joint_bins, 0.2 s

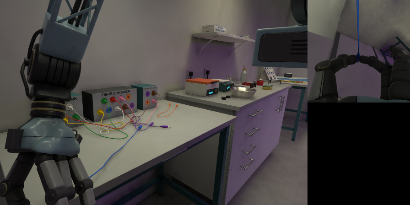R joints -67 62 -19 97 -104 -43 -31, 387 634 56, -29 34 -90, -90 -40 14, 4, tips 0 -17 158, 30 94 176, 0 11 161, -30 95 177. Torso joints 709. Camera 68 702 330, 62 -74 -24, -76 -65 2

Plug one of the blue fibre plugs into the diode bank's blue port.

120 127 128 131 131 130 126 0 128 128 128 128 128 128 128 128 128 128 128 128 128
